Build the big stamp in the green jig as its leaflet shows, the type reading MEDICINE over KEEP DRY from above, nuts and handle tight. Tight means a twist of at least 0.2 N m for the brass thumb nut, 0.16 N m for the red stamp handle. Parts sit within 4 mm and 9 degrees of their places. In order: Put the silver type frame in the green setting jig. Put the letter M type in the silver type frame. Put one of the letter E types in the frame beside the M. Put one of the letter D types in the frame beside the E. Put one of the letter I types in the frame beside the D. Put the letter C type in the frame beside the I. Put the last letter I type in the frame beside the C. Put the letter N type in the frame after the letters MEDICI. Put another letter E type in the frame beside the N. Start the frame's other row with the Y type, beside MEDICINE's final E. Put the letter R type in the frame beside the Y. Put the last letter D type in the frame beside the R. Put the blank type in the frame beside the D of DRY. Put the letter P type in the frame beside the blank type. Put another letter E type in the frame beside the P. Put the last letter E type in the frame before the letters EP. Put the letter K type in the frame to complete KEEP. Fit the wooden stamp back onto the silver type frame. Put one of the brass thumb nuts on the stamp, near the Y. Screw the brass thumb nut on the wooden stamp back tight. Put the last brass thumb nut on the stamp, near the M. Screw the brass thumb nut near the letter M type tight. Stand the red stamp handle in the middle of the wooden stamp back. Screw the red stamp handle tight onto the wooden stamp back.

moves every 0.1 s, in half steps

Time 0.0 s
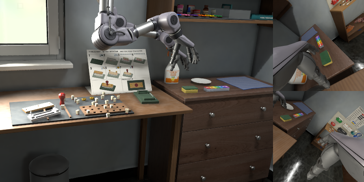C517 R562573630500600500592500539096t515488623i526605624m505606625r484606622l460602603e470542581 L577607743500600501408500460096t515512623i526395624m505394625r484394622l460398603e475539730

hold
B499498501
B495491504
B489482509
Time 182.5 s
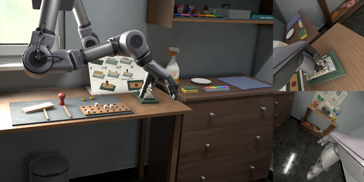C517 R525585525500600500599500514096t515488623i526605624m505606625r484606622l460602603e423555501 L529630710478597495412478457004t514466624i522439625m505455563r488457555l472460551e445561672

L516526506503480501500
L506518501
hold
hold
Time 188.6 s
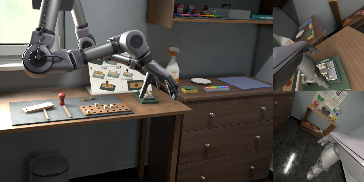C517 R524585525500600500599500514096t515488623i526605624m505606625r484606622l460602603e424555501 L531635711500600500414500449096t515512623i526397625m505394625r489460566l473462559e438563670

L500492500t500492502i500502500m500503500
L500486500t500489502i500505500m500506500
L500484500t500487501i499507500m500509500
L500486500t500489500i500505499m500510500
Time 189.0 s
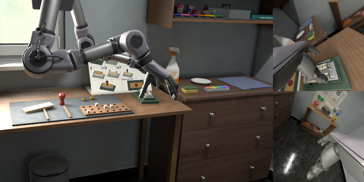C517 R524585525500600500599500514096t515488623i526605624m505606625r484606622l460602603e424555501 L531632711500600500414500449081t515500625i525406627m505402625r489460566l473462559e437563670

Lt500498500m500511500
Lt500498500m500505500
Lt500498500i500502500m500504500
Li500503500
L500498500
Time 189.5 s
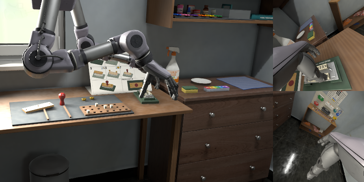C517 R524585525500600500599500514096t515488623i526605624m505606625r484606622l460602603e424555501 L531632711500600500414500449070t515495625i524410626m505410625r489460566l473462559e437563670

Li500499500m500501500 B497499500
Lt500494500i500501500m500504500r500500499l500500499 B487496500
Lt500500499m500501500r500500501l500500501 B472493500
L493504497t500498500i500500499m500501500l500500501 B458489500
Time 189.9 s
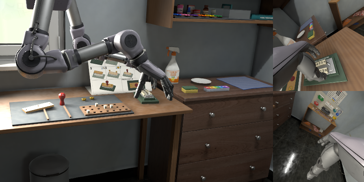C517 R517585522500600500599500514096t515488623i526605624m505606625r484606622l460602603e418555499 L524631708500600500414500449066t515493624i524411626m505413625r489460566l473462559e431563668

Lt500503500i500501500m500498500r500500501 B449487500
B447486500
Li500501500 B450487500
B458489500
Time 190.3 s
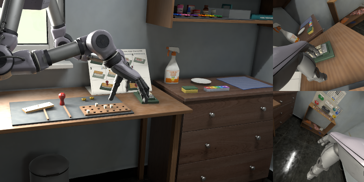C517 R495585513500600500599500514096t515488623i526605624m505606625r484606622l460602603e397555490 L502632699500600500414500449068t515495625i524412626m505411625r489460566l473462560e410563659

B470492500
B486496500
hold
hold
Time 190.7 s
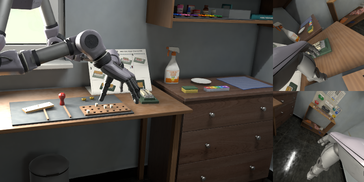C517 R490585510500600500599500514096t515488623i526605624m505606625r484606622l460602603e389555486 L496631697500600500414500449069t515495625i524412625m505411625r489460566l473462560e402563655

hold
hold
hold
hold
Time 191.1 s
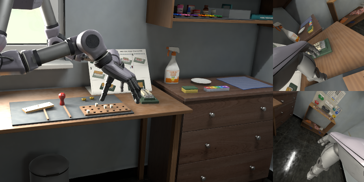C517 R490585511500600500599500514096t515488623i526605624m505606625r484606622l460602603e389555487 L497632697500600500414500449069t515495625i524412625m505411625r489460566l473462560e402563656

L479496490500508500500
L452492479500516500500
L420490466501526502500
L400486458503534501500
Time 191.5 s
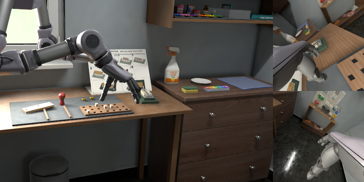C517 R490585511500600500599500514096t515488623i526605624m505606625r484606622l460602603e389555487 L484629691500600502408500462069t515495625i524412625m505411625r489460566l473462560e390565655

L390484453502538499500
L382486448500542500500
L381488446500542500500
L382488448500542500500
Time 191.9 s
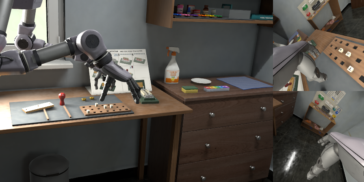C517 R490585510500600500599500514096t515488623i526605624m505606625r484606622l460602603e389555486 L462626681501600503401501488069t515495625i524412625m505411625r489460566l473462560e361562656

L382490448500542500500
L379490448501542502500
L381492446500542500500
L379496448500542500500
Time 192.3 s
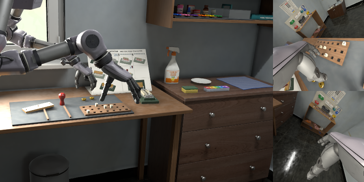C517 R490585510500600500599500514096t515488623i526605624m505606625r484606622l460602603e389555487 L433624668503600505403501524069t515495625i524412625m505411625r489460566l473462560e337550658

L377498447500542500500
L378502446500542500500
L382516448500542500500
L387532452500540500500
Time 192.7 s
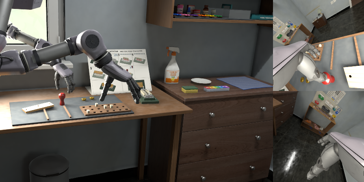C517 R490585510500600500599500514096t515488623i526605624m505606625r484606622l460602603e389555487 L407626656504600505415501553069t515495625i524412625m505411625r489460566l473462560e320535658

L398540457497536499500
L400544458497534499500
L406544459500532500500
L413542462500530500500
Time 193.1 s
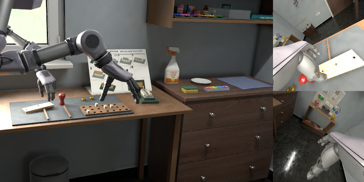C517 R490585510500600500599500514096t515488623i526605624m505606625r484606622l460602603e389555487 L386635646507600504431502572069t515495625i524412625m505411625r489460566l473462560e314528655

L434534472500524500500
L453524483500518500500
L475514490
L491504497498502501500
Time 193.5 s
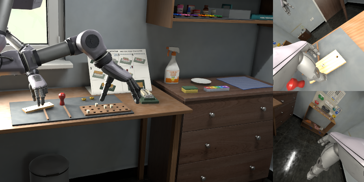C517 R490585510500600500599500514096t515488623i526605624m505606625r484606622l460602603e389555487 L378639643508600503439502579069t515495625i524412625m505411625r489460566l473462560e313527653

hold
L501500502
L501504502
L502516499
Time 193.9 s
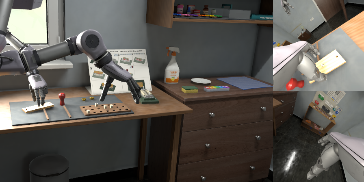C517 R490585511500600500599500514096t515488623i526605624m505606625r484606622l460602603e389555487 L378640643507600503439502579069t515495625i524412625m505411625r489460566l473462560e313527653

L502528499
L503528498
L503522501
L501512502
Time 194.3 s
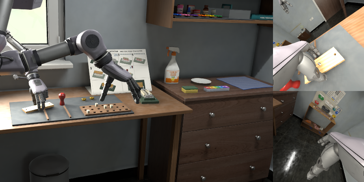C517 R490585510500600500599500514096t515488623i526605624m505606625r484606622l460602603e389555487 L378645643507600503439502579069t515495625i524412625m505411625r489460566l473462560e316532652

L500504500
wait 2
Lt500499500i500502500m500502500
Lt500496500i500505500m500505500
hold
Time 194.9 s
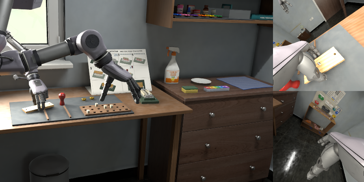C517 R490585511500600500599500514096t515488623i526605624m505606625r484606622l460602603e389555487 L378645643507600503439502579065t515494625i524414625m505413625r489460566l473462560e316532652

Lt500496500i500505500m500505500
Lt500496500i500505500m500505500
Lt500496500i500505500m500505500
Lt500496500i500505500m500505500
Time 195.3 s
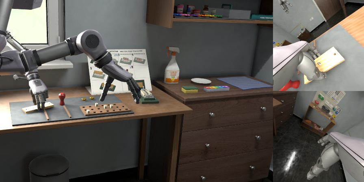C517 R490585510500600500599500514096t515488623i526605624m505606625r484606622l460602603e389555487 L378645643507600503439502579056t515490625i524419625m505419626r489460566l473462560e316532652

Lt500497500i500501500m500501500l500500499
Lt500490499i500504500m500504499r500500498l500500498
Lt501483498i500507499m500507498r500500497l500500497
L500498500t501482498i499508499m500508498r500500497
L501486502t501481498i499510499m500510498r500500497l500500498
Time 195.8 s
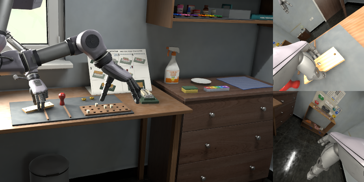C517 R490585510500600500599500514096t515488623i526605624m505606625r484606622l460602603e389555487 L378645643507600503439502579053t515488624i523420625m505420625r489460563l473462557e316532652

L504472502r500500497l500500498
L515458509500496500500r500500497l500500498
L529444515501492502500r500500497l500500498
L536438519501488502500
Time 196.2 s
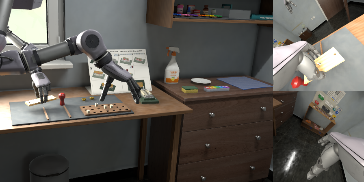C517 R490585511500600500599500514096t515488623i526605624m505606625r484606622l460602603e389555487 L381636645506600503436501577053t515488624i523420625m505420625r489460560l473462555e313527655

L541440523498486501500r500499497l500499498
L561452534498480501500
L583464546500472500500
L596478552500468500500t502481498r500499499l500499498
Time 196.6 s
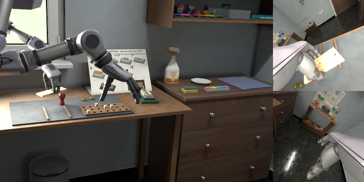C517 R490585510500600500599500514096t515488623i526605624m505606625r484606622l460602603e389555487 L397625653505600503423501564053t515488624i523420625m505420625r488459557l473461553e314525662

L601486556498466501500
L605492558498466501500
L606494560500466500500
L606498560500464500500
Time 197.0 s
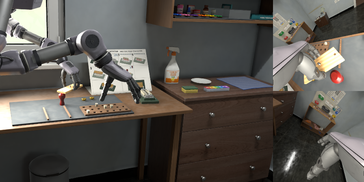C517 R490585510500600500599500514096t515488623i526605624m505606625r484606622l460602603e389555487 L420623666503600503410501543053t515488625i523420625m505420625r488458556l472461551e325536669

L606500560501464502500
L608502558501466502500
L604504556498466501500
L606506560498464501500
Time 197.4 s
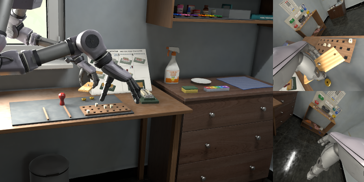C517 R490585510500600500599500514096t515488623i526605624m505606625r484606622l460602603e389555487 L443624679501600501401500517053t515488625i523420625m505420625r488458556l472461551e341548670

L605508558500464500500
L604510556500466500500
L603510555500466500500
L601510556500466500500
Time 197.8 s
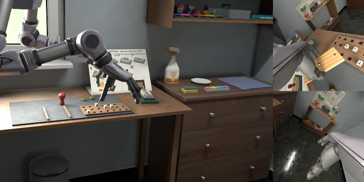C517 R490585511500600500599500514096t515488623i526605624m505606625r484606622l460602603e389555487 L465625692500600500400500491053t515488625i523420625m505420625r488458556l472461551e362559669

L592512549500470500500
L573510538500476500500
L547508524500484500500
L522506512
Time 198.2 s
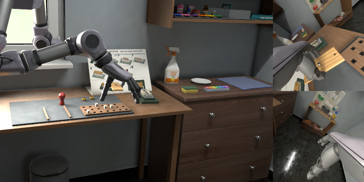C517 R490585510500600500599500514096t515488623i526605624m505606625r484606622l460602603e389555487 L479627700500600499403500475053t515488625i523420625m505420625r488458556l472461551e380562667

L507502503
hold
hold
B501500500
L500500500500498500500 B508502500
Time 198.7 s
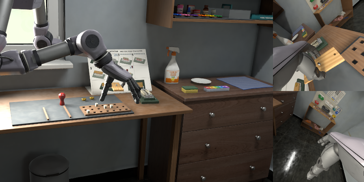C517 R490585510500600500599500514096t515488623i526605624m505606625r484606622l460602603e389555487 L479627700500600500403500476053t515488625i523420625m505420625r488458556l472461551e381562667

B520506500
B534509500
B545512500
B553514500
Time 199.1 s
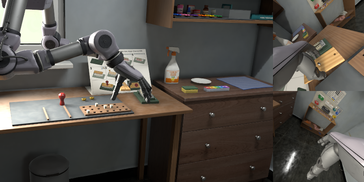C517 R502585516500600500599500514096t515488623i526605624m505606625r484606622l460602603e402555492 L491628705500600500403500475053t515488625i523420625m505420625r488458556l472461551e393562672

B557516500
B557516500
B553514500
B544512500
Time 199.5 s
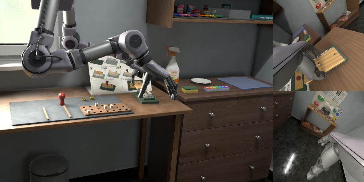C517 R526585526500600500599500514096t515488623i526605624m505606625r484606622l460602603e425555502 L515627716500600500403500475053t515488625i523420625m505420625r488458556l472461551e417562682

B534509500
B521506500
B507502500
hold
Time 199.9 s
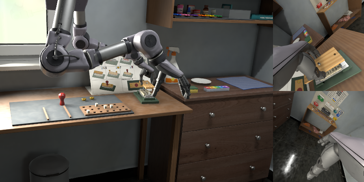C517 R536585531500600500599500514096t515488623i526605624m505606625r484606622l460602603e435555507 L525627720500600500403500475053t515488625i523420625m505420625r488458556l472461551e427562687

hold
hold
hold
hold
